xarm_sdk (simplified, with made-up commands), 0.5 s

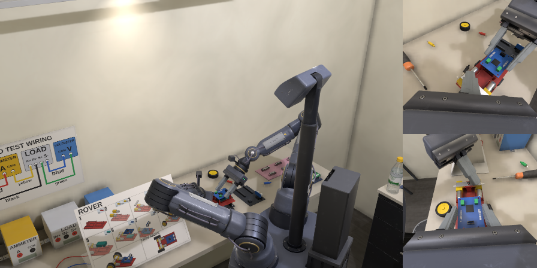R 380 -132 108, 28 72 -64, 93 -36 0, 55. L 429 -55 107, 26 -73 -64, -94 -33 0, 0. Base. Camera -422 1185 1232, 50 -72 -47, -83 -56 -1
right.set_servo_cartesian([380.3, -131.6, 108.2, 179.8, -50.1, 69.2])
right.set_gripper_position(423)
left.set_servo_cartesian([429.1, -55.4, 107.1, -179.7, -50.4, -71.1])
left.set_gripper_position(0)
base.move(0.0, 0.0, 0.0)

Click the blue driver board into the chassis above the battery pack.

right.set_servo_cartesian([380.5, -132.4, 105.9, 179.9, -50.1, 69.1])
right.set_gripper_position(350)
left.set_servo_cartesian([429.2, -53.6, 96.8, -180.0, -48.9, -70.5])
base.move(-0.1, 0.0, 0.0)
